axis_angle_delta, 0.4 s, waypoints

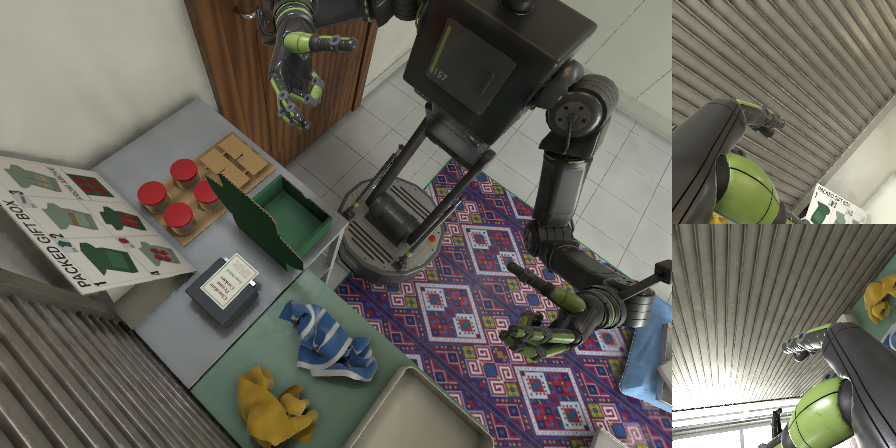R 472 -73 529, 4 95 31, 86 13 -49, 96, tips 15 -12 123, 24 105 124, 6 106 125, -10 40 66, -22 39 60. L 450 317 409, 37 -93 -2, -89 -35 -30, 96, tips 15 12 123, 24 -105 124, 6 -106 125, -10 -40 66, -22 -39 60. Base. Camera 732 170 872, -34 -22 -91, -71 69 10

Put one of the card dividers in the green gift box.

right position: -0.5 -2.4 0.3; rotation: 0.65 0.72 0.25 41.1; thumb: 0.0 0.0 0.0; index: 0.0 0.0 0.0; middle: 0.0 0.0 0.0; ring: 0.0 0.0 -0.1; little: 0.1 0.0 0.0
left position: 0.0 0.0 0.0; thumb: 0.0 0.0 0.0; index: 0.0 0.0 0.0; middle: 0.0 0.0 0.0; ring: 0.0 0.0 0.0; little: 0.0 0.0 0.0
